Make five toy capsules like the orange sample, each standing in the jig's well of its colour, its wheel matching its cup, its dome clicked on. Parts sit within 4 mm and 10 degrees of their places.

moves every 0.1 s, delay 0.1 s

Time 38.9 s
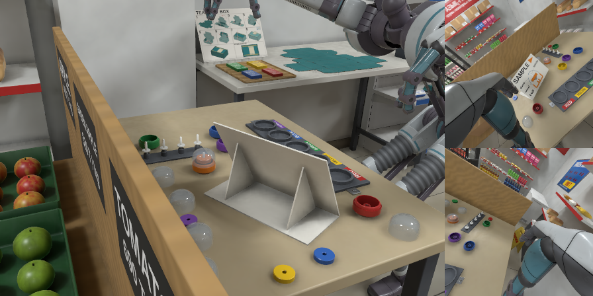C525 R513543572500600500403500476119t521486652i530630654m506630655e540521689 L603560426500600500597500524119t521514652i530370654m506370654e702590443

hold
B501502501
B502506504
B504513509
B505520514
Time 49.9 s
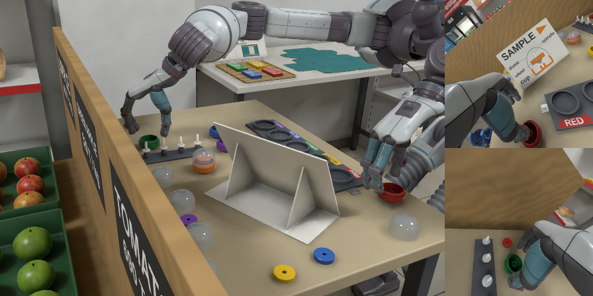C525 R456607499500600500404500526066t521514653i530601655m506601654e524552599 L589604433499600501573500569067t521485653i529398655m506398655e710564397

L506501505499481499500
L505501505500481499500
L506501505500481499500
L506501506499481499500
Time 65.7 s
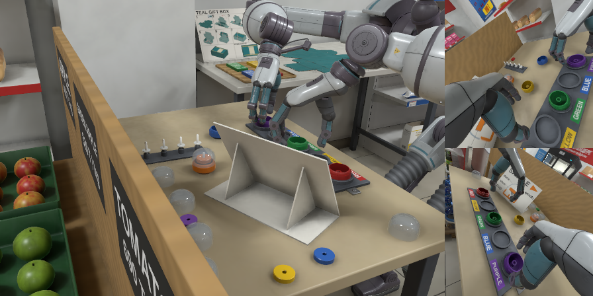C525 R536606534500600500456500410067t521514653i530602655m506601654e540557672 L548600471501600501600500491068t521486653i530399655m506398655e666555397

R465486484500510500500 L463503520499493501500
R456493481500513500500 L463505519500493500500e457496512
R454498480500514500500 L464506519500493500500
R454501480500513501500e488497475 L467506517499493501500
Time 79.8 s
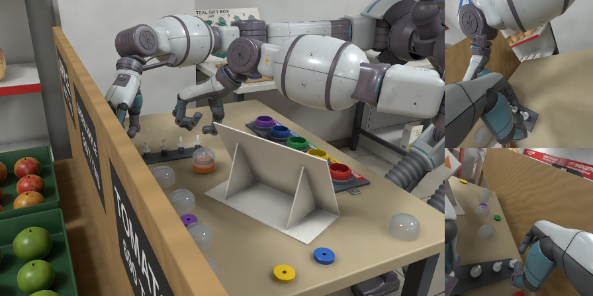C525 R446606476497599490474490404011t524535634i527577635m509554593e525565591 L488607492491600503596510473010t524464634i526422635m508446593e615560420

R500501500 Lt500498500i500501500
Rt500504500 Lt500497500
Rt500500499i500498499m500500499 Lt500500499i500502499m500500499
Rt500500499i499500500m499500500 Lt500500499i499500500
Rt500500499i500499499m500500499 Lt500499500
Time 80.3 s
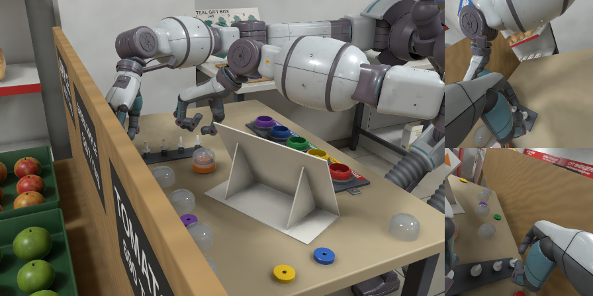C525 R446606476497599490474489404007t524538633i526576635m508554593e525566591 L489607492490599503596510473007t524462633i526424635m509446593e615560420

Rt500504499i500497499m500500498 Li500499500
Rt500501500i500500501m501500500
Rt500501501i500501501m500500501 L500501500
R500503500 L500504500
R500507500 L500508500
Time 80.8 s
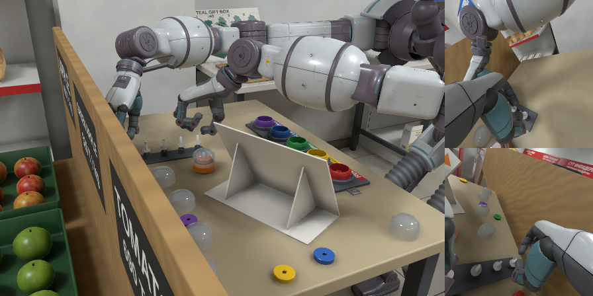C525 R446606476497599490474489404005t524540633i527576636m509554592e525566591 L489607492490599503596510473006t524460633i526423635m509446592e615560420

R500510500 L499510500
R500510500t500502500i500498500 L499510500t500499500i500501500
R500508500t500505500i501495500 L500508500t500495500i501505501
R500506500 L501506500
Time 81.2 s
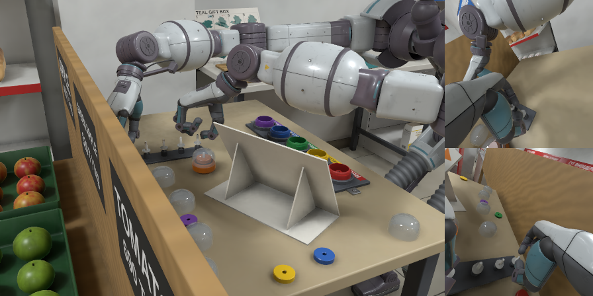C525 R446610476497599490474490404004t524540633i527576636m508554593e525568591 L488611492490600503596510473005t524460633i527423635m509446592e615563420

Rt500504500i501495500 L500503500i501505500m500500501
Rt500503500i500495500 L500502500t500497500i500506500
Rt500503500i500495500 Lt500497500i500506500
Rt500504500i500495500 Lt500497500i500505500
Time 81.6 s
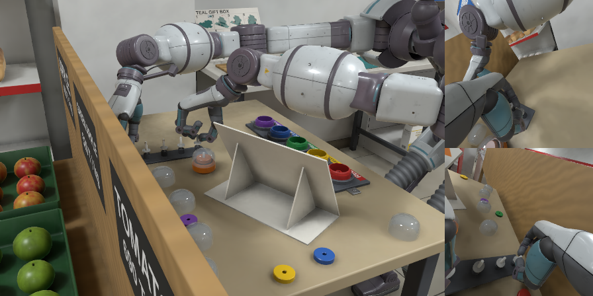C525 R446611476497599490474489404000t524545634i527569636m508554593e525568591 L488612492490599503596510473000t524455634i527430636m509446593e615563420

Rt500501499i500499499 Lt500500499i500501499
R500501500t501502497i501497497m500500497 L500500500t500498498i500502498m500500498
Rt501504496i501495496m500499496 Lt501496497i501504497m500501496
Lt501495497
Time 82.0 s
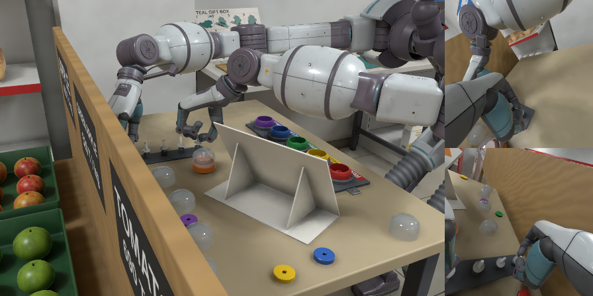C525 R446612476497599490474489404000t524546633i528568635m508554591e525569591 L488612492490599503596510473000t524455633i527432636m509446592e615563420

R500499500t500505498m500500496 L500499500t501495498i501505498m500500496
R500495500m500500496 L500496500i501505498m500500496
R500489500m500500496 L500492500m500500496e500493500
R501478500m500500496 L500484500m500500496e500489500
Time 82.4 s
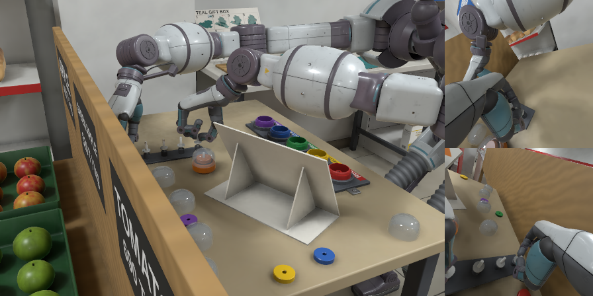C525 R446610476497599490474490404000t524546632i528567635m509554586e525568591 L488611492490599503596510473000t524454633i528433635m509446587e615562420

R505469501500501500500e498481506 L502477500m500500496e502487499
R519465504500503500500m500500496 L513474495e511488492
R535468507500505500500 L525474490500501500500m500500496e523489484
R547475509500506500500m500500497 L536479485500502500500e531492479
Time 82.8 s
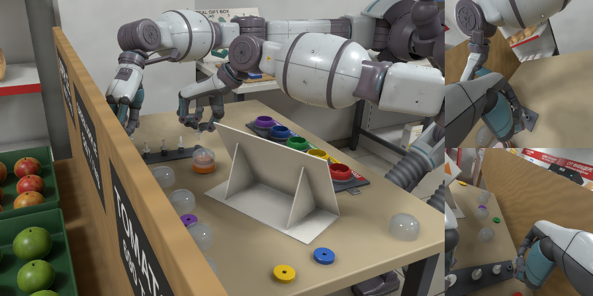C525 R451598477496599490471490405000t524546632i528567635m509554582e524560600 L492603490490599503596510473000t524454633i528433635m509446583e619557417

R553482509500507499500 L541484482500503500500e538494476
R555490509500507499500m500501498 L543491480500503500500m500499498e540496477
R555492509500507499500 L544493480501503499500
R555494510500507499500 L544494480501503499500
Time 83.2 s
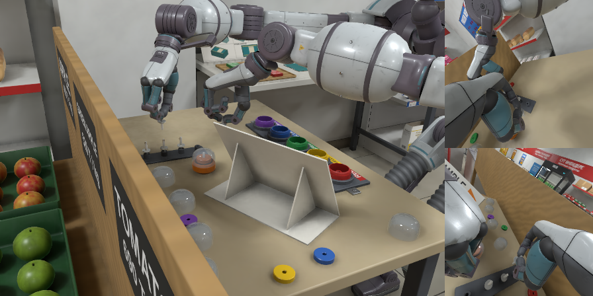C525 R473592481495599490461489409000t524546632i528567635m509555579e524553618 L509596483489599503595511470000t524454633i528433635m509445579e636555407

R556496510500507499500 L545496480500503499500
R556497509500507499500e503491522 L545496481500503499500
R556499509500507498500e503489517 L545497481
R555500510501508499500 L544498480500503498500
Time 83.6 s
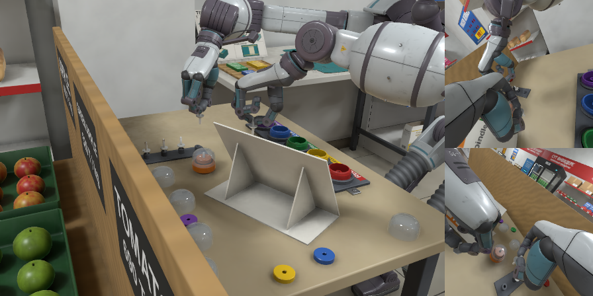C525 R496590486494599490451488413000t524546632i528567635m509555579e525550628 L527594475489599503593512466000t524454633i528433635m509445579e655556400

R556501510501508499500 L544499480500503499500e547500489
R556503509501507499500 L545501480501503499500e549500491
R556504509501507499500 L545501480501503499500e550501493
R556505509501508499500 L545502480500503499500
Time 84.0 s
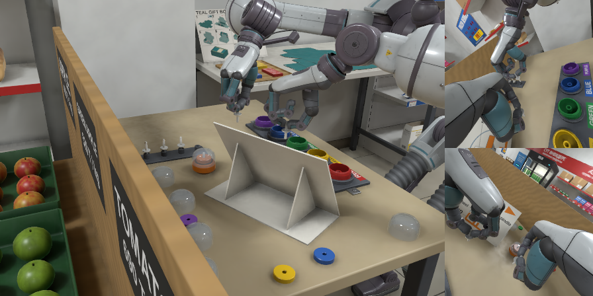C525 R519591490493599491442489419000t524546632i528567635m509555579e526547631 L546594467489599504592511462000t524454633i528433635m509445579e676557396

R555507509501508499500 L544504480500503499500
R555510509501507499500e499495487 L542508481
R552512508501507499500e498495485 L539510482501502499500
R543515507501506499500e498500483 L530513487501502499500
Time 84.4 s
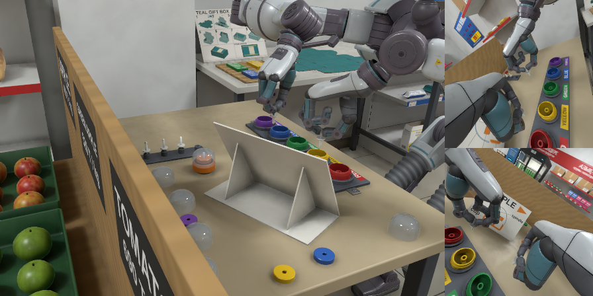C525 R542594494493599491433488427000t524546632i528567635m509555579e525546627 L564596460490599504591511459000t524454633i528433635m509445579e697559396

R532517505501504500500e498505483 L520515490500502499500
R517516502501502500500e498505489 L509515495
R506514501 L503511498
R500508500 L500505500
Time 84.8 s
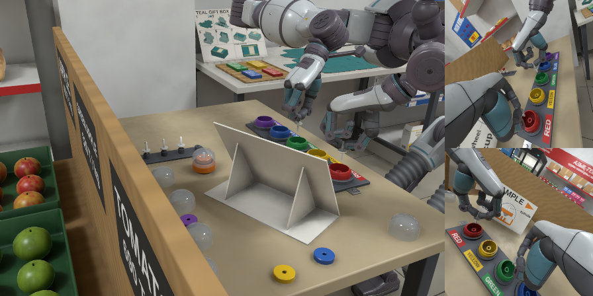C525 R553600496492599492429488430000t524546632i528567635m509555579e525548623 L572601456490599504590511457000t524454633i528433635m509445579e704560396

R500503500501500499500
L500500500
hold
hold
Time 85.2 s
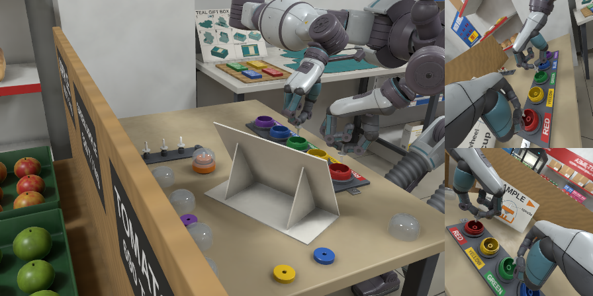C525 R553602496493599493429490430000t524546632i528567635m509555579e525548623 L572602456490599504590511457000t524454633i528433635m509445579e704561396

hold
R501504500 L499505500
R501509500 L499509500
R501513500 L499513500
R500514500 L500513500
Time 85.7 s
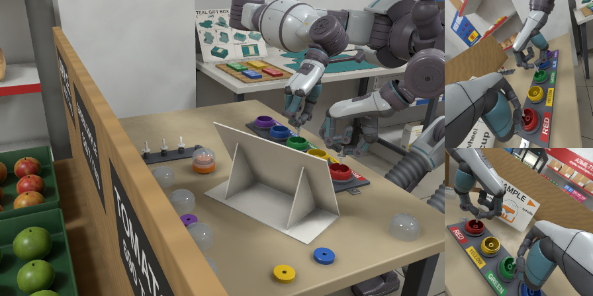C525 R554604496493599493429490430000t524546632i528567635m509555579e524550622 L571605456490599504590510457000t524454633i528433635m509445579e703561396

R500511500 L500511500
R500508500 L500508500
R500506500t502504499m500501500 L500506500
R500506500e500499500 L500505500
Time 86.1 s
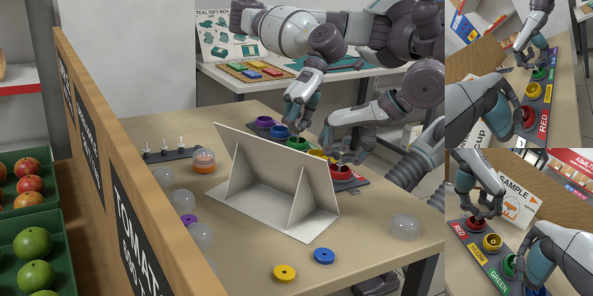C525 R554608496493599493429490430000t524546632i528567635m509555579e524553622 L571609456490599504590511457000t524454633i528433635m509445579e704562396

Re500499500
hold
hold
R500500500
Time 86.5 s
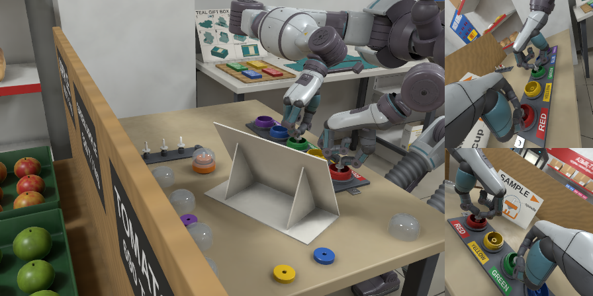C525 R554609496493599493429490430000t525546633i528567635m509556579e524553622 L571610456490599504590511457000t524454633i528433635m509445579e704563396

Rt501503499i501497499 Lt501496499i501504498m500499500
R500502499t500501500i500499500 L501502500t500499499i500501499m500499500
R499504499t500499500i500501500 L501504500t500501500i500499500m500501500
R499504499 L501504500m500501500
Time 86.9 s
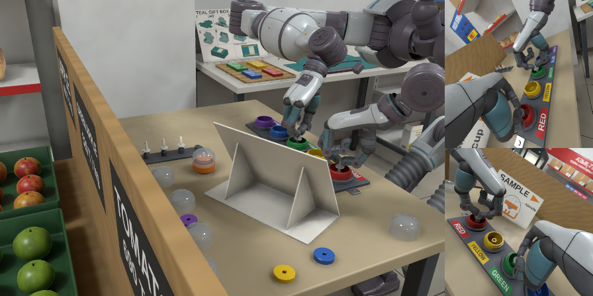C525 R553610496493599493429490430000t524545633i527568635m509556579e524554622 L572611456490599504590511457000t524455633i528432635m509444579e704563396

Ri500501499 L500503500t500501500i500499500
R500501500t500499500 Lt500501500i500499500
Rt500497500i499503500 Lt500503500i499497500
Rt500493500i499508500m500499504 Lt500507500i499491499m500500504
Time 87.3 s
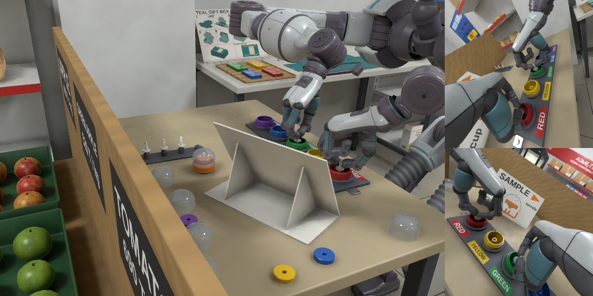C525 R553611496493599493429490430000t524544633i527570635m509556579e524554622 L572611456490599504590511457000t524456633i528430636m509445579e704563396

Rm500500507 L500499500t500502500i499497500m500500507
R500497500t500497500i499505500m500500507 L500495500t500503500i499496500m500502509
R500493500m500500508 L501489499t500502500i500498500m500501509
R500487500t500501500m500499506 L505481496t500506500i499494500m500500507
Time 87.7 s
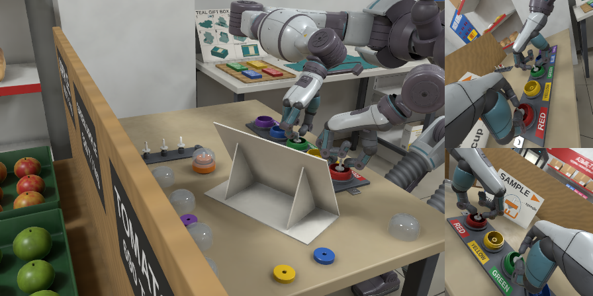C525 R553610496493599493429490430007t524539633i526577635m509555587e524553622 L572609456490599504590511457005t524461633i526424635m509447588e704563396

R499482500m500499506e501487502 L511476491500499500500t500502500i500499500
R491478499500499501500m500500503 L524480480500497499500t500504500i499497500m500499502
R482477498500498501500m500500502 L536487469500496499500i500498500
R471482498500496500500 L541494462500495499500t500507501i499494500
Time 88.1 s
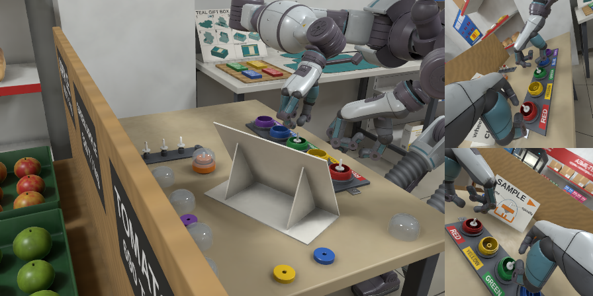C525 R549601495492599493430489429006t524539633i526577635m509554592e525549624 L581601448491599504591510460012t524465633i526420635m509446592e716560399

R462486497500495500500e503495518 L539496459500494499500t500502501i500498500
R457491497500495500500 L535498456500494499500t500504500i499496500e547498517
R456494497499494500500 L531499453500493499500t500506500i499494500e540500515
R457497497499494499500 L526502449500492498500t500509501i499492499e531502513
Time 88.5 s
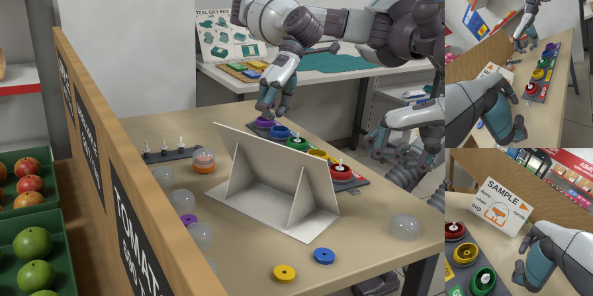C525 R533597494493599492436490424006t524539633i526577635m509554593e526548631 L596601430491600503594510469019t524470633i525415635m509446592e737560406

R457496496499495500500 L518502446500491498500t500505500i499494500e521501509
R456498496500495500500 L506506446500489498500e506501503
R456500496500494501500 L492507446499488498500
R456502497499494501500 L475509452499489498500
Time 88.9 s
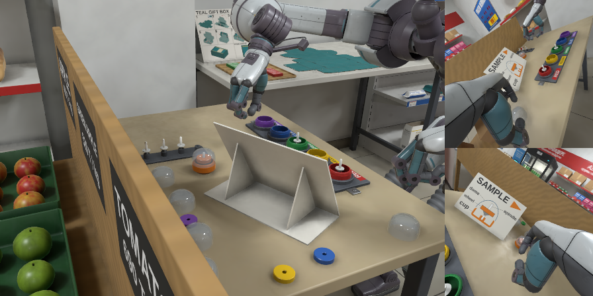C525 R515596492494600492443490419006t524539633i526577635m509554593e526549633 L600602408493600502598508483027t524475633i525409635m509446592e741560408

R456503497499495500500e500504501 L462510460499490498500
R456504497499495500500 L453511469499491498500
R457503496499495500500 L448510476498491499500
R458507497500495500500 L445511483498492499500
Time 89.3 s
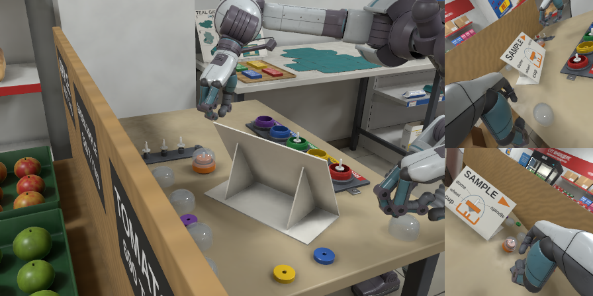C525 R497597491495600491449490414006t524539633i526577635m509554593e526552632 L582606393495600502600505497027t524475633i525409635m509446592e723560401

R458507496499495501500e498507492 L443510487498493500500
R462511497499495501500 L443511491498494500500
R467512497500496501500 L445512495499495500500e446501492
R477513498500497501500 L452513498499496500500e453500495
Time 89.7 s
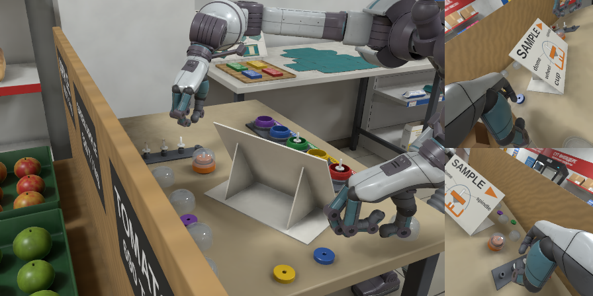C525 R481601489496599491456490411006t524539633i526577635m509554593e525556627 L560611388497600501600503505027t524475633i525409635m509446592e701562396

R486516499 L462513499498497501500
R495513500 L478514501
R499508500499500500500 L491511502
R501503500 L498507501
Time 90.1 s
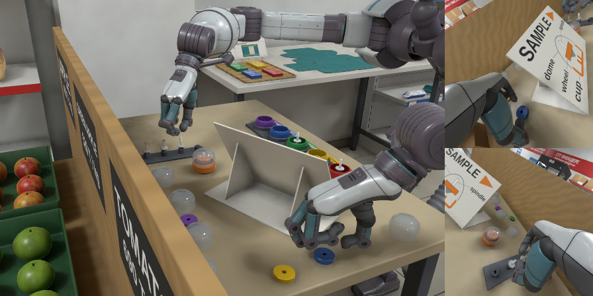C525 R477606489495599491457489410006t524539633i526577635m509554593e524559626 L549616388497600500600503508027t524475633i525409635m509446592e691563395

hold
L499501501500500500500
hold
hold
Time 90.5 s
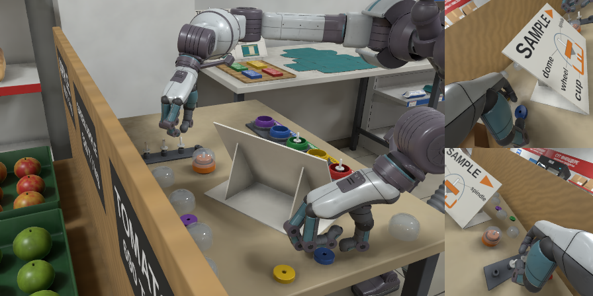C525 R477607489495599490457489410006t524539633i526577635m509554593e524559626 L549617388496600500600504508027t524475633i525409635m509446592e691564395

hold
hold
Le500493500
Le500488500
Le499485500
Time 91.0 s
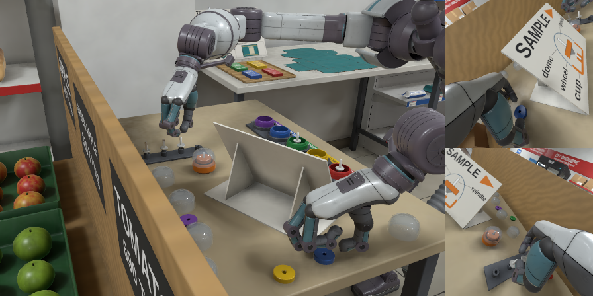C525 R477606489495599490457489410006t524539633i526577635m509554593e524559626 L549617388496600500600504508027t524475633i525409635m509446592e691561395

Le499487500
Le499486500
Re500497500 Le499485501
Le499485500
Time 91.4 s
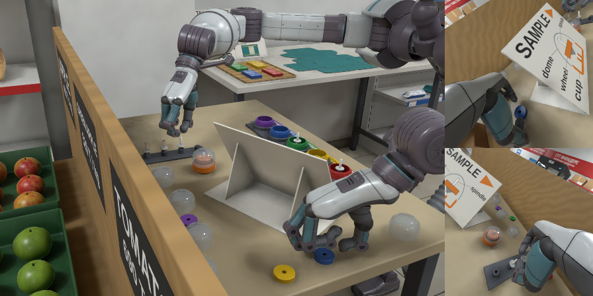C525 R477607489496599490457489410006t524539633i526577635m509554593e524559626 L549617388497600500600503508027t524475633i525409635m509446592e690555395

L500499500e499485501
Re500498500 Le499486501
Re500497500 Le498484501
Le499484502
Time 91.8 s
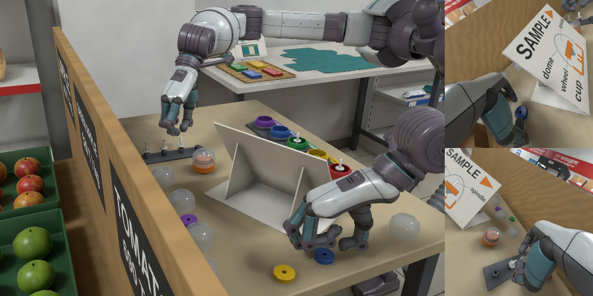C525 R478607489496599490457490410006t524539633i526577635m509554593e524558626 L549617388497600500600503508027t524475633i525409635m509446592e690549396

Le498483502
Le497485502
L500499500e497482503
Le496482503
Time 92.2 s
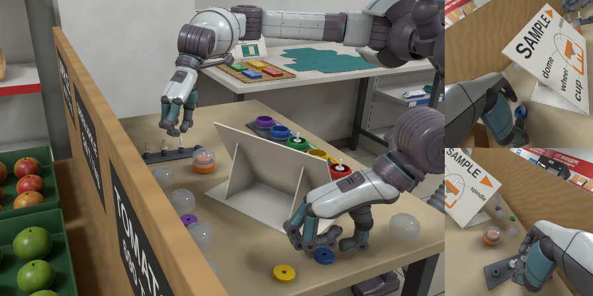C525 R477607489495599490457489410006t524539633i526577635m509554593e524558626 L549617388496600500600504508027t524475633i525409635m509446592e689542397

Le496483503
Le495480504
hold
hold
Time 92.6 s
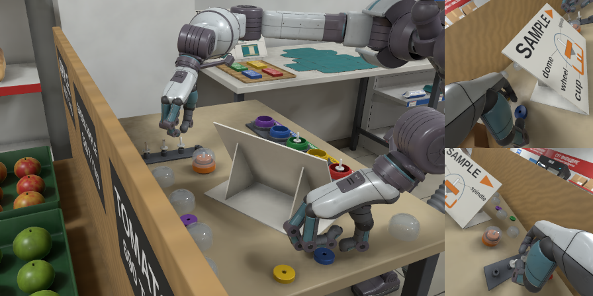C525 R477607489496599490457489410006t524539633i526577635m509554593e524558626 L549617388496600500600504508027t524475633i525409635m509446592e687535398

hold
hold
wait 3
R500504500 L499503500
R500508500 L499507500
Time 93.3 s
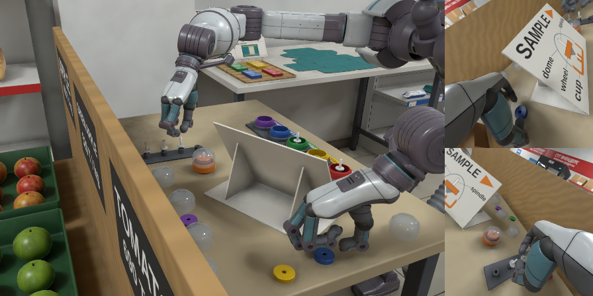C525 R477607489495599490457489410006t524539633i526577635m509554593e524558626 L549617388496600500600504508027t524475633i525409635m509446592e687535398

R500511500 L499509500e499509498
R500510500t500501500i500499500 L499509500e500513497
R501508500t500504501i501496501 L500508500e502510498
R501506500 L501506500e502506499
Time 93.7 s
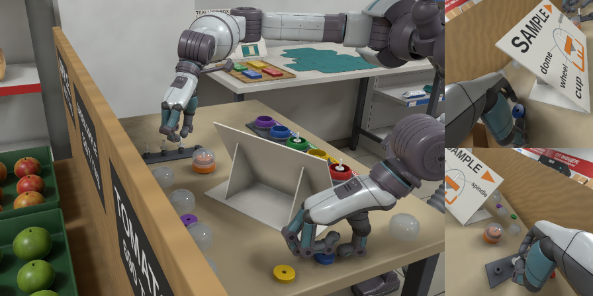C525 R477611489495599490457489410004t524540633i526576635m509554593e524560626 L548621388497600500600503508027t524475633i525409635m509446592e686539397

R500505501t500504500i501495500 Le501506499
Rt500504500i500495500 L500501500
Ri500495500
Rt500503500i500495500
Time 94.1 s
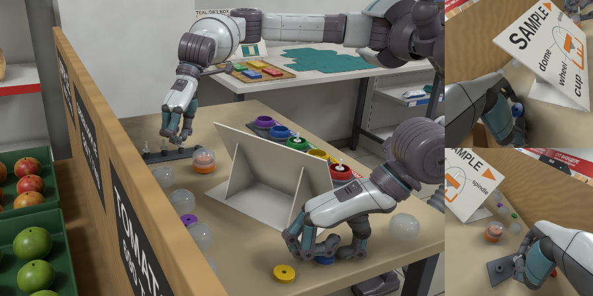C525 R477612489495599490457489410000t524545633i527571636m509554593e524561626 L549621388497600500600503508027t524475633i525409635m509446592e687541397

Rt500500499i500498500 Lt500498500i500502500
Rt500501499i500498499 Lt500495500i501505500
Rt501503498i501497498m500500497 Lt500492500i501509500e500505499
Rt501505498i501495497m500499496 Lt500489500i501511500
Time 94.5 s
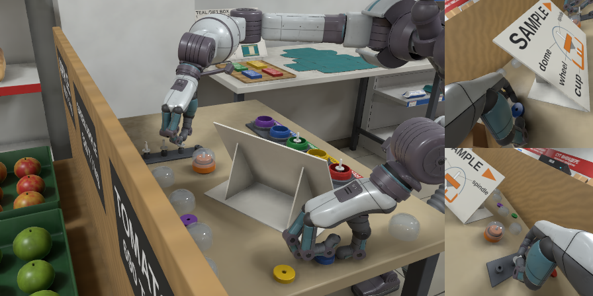C525 R477612489495599490457489410000t524545633i527568636m509554592e524561626 L549621388497600500600503508021t524471633i525414635m509446592e687541397

Ri501496497 Lt500491500i500505500
Rt501505498i501495498m500500496 Lt500502500i500502499
Rm500500496 L500502500t501497497i501507496m500500497
Rm500500496 Lt501493496i502512494m500501496
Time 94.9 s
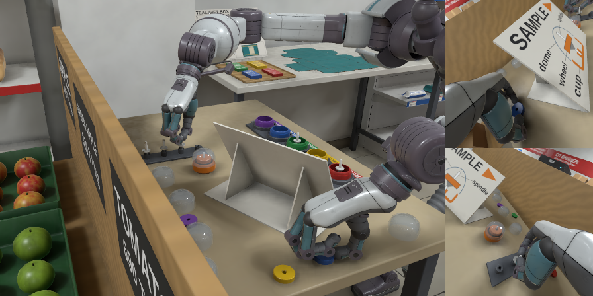C525 R477612489495599490457489410000t524546633i528568635m509554587e524560626 L549621388496600500600503508017t524469633i526417635m509446592e687542397

Rm500500496 Lt502489496i502512495
Lt501487496i502514495m500500496
R500499500m500500496 Lm500500496
R500495500 Lm500500496
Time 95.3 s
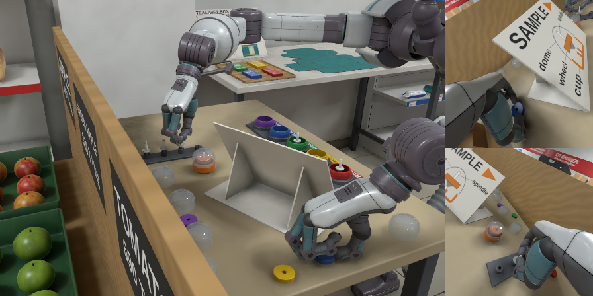C525 R477612489495599490457489410000t524546633i528568635m509554583e524560626 L549621388497600500600503508015t524468633i526418635m509446586e687542397

R500490500m500501497 Lm500500496
R501480500
R505473501 L500500500t502488495m500500496e502506499
R519471507m500501499 Le503507499
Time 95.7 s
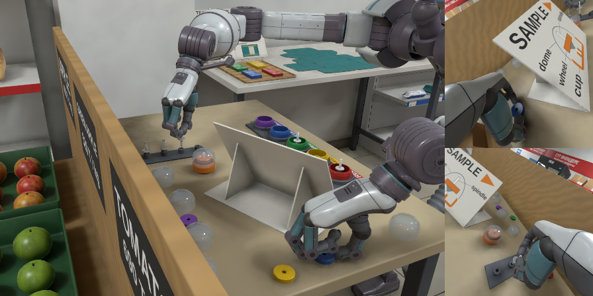C525 R478604489495599490457489410000t524546633i528567635m509555580e524557627 L549621388497600500600503508015t524467633i526418635m509446582e687542397

R535475513 Lm500499497
R545481518 L500499500e502507499
R548486519 Le503508499
R550491519e507490527 L500499499
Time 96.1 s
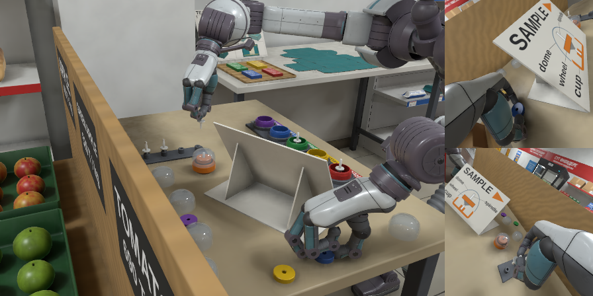C525 R495596496495599490457488411000t524546633i528567635m509556579e526553637 L549621388497600500600503508015t524467633i526418635m509445579e688545396

R550494519e507492525 Le502506499
R551495520e507494522 L500497500
R552498520501499499500e507496523 L501497500
R551499520e507497520 L499491500e502502500
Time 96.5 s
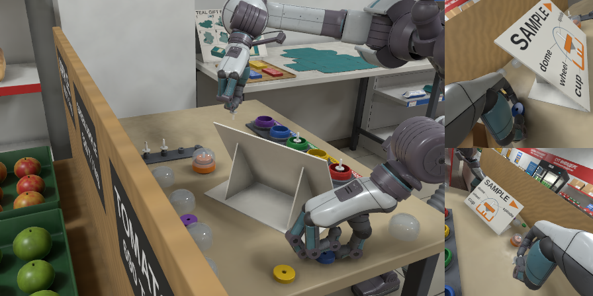C525 R516594504494599490457488410000t524546633i528567635m509556579e529550647 L549620388496600500600504508015t524467633i526418635m509445579e689547396

R550501520e506499518 L499488500
R550505520e506500516 L500488500e502500500
R548508518e505501515 L500487500
R539511515e504503511 L499488500
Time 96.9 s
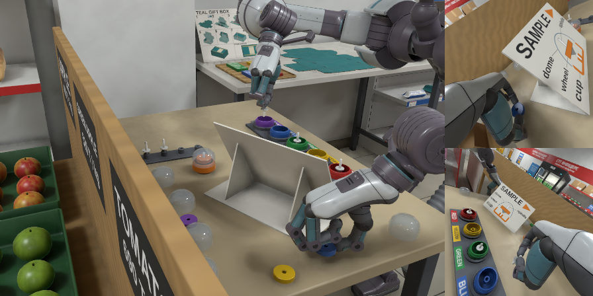C525 R537595512494599490457488410000t524546633i528567635m509556579e532550655 L548614388496600500600504508015t524467633i526418635m509445579e689547396

R529519511e502506505 L501497501
R514515505e501505502 L499497500
R505514502
R501508500
